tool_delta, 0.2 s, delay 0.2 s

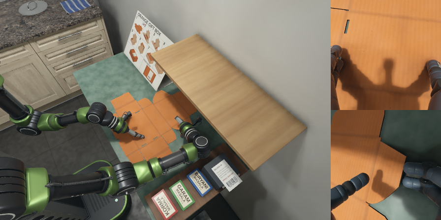R 120 902 471, 5 77 64, 74 40 -54, 46, tips 0 -32 129, 12 32 130, -12 31 131. L -157 906 464, 46 81 38, 59 4 -81, 126, tips 0 75 145, 12 -74 147, -12 -75 146. Base. Camera 925, 1 85 53, 100 -1 0

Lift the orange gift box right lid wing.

R507494507483515528485t500500500i500489497m500500500 L489500512500498502500t500502499m500511504 B500500500
